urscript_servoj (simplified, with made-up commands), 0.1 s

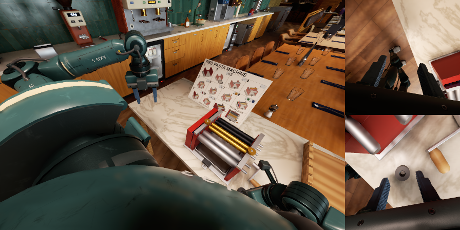R joints 62 37 -93 117 -125 71 -156, 357 -63 45, 12 21 -97, 87 -49 0, 50. L joints 102 106 -88 130 -83 102 -99, 260 423 262, 0 -1 -100, 82 -57 0, 60. Torso joints 492. Base. Head 48 46. Camera 83 60 571, 46 52 -72, 75 -66 0
right: servoj([1.0735, 0.6427, -1.6217, 2.0494, -2.1880, 1.2312, -2.7268])
right: rq_move(140)
left: servoj([1.7741, 1.8417, -1.5350, 2.2768, -1.4525, 1.7815, -1.7317])
left: rq_move(117)
set_torso([0.492])
set_base([0.000, 0.000, 0.0000])
set_head([0.8442, 0.8045])

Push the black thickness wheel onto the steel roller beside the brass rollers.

right: servoj([1.0426, 0.6074, -1.6396, 1.9821, -2.2206, 1.1937, -2.7383])
right: rq_move(156)
left: servoj([1.7739, 1.8415, -1.5346, 2.2753, -1.4523, 1.7816, -1.7331])
set_base([0.000, 0.000, 0.0002])
set_head([0.8417, 0.8045])
